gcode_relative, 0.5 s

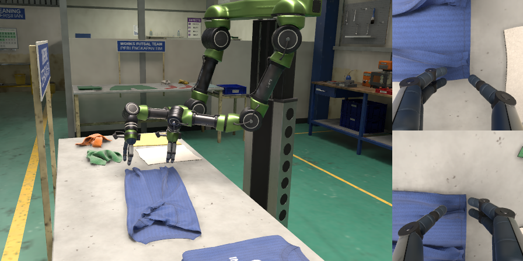R 574 -293 873, 11 -7 -99, -36 -93 2, 40, tips 0 -29 145, 12 27 147, -12 28 146. L 395 -198 873, 11 -4 -99, -55 -83 -3, 40, tips 0 29 146, 12 -28 146, -12 -28 147. Base. Camera 1435 1236 1441, -63 -74 -23, -77 64 1

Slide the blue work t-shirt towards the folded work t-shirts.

T1 G91 G1 X2.8 Y1.1 Z-4.0 A1.7 B2.0 C-5.8 S40.1
T2 G91 G1 X-0.6 Y-2.6 Z-4.8 A0.2 B2.4 C3.0 S40.0
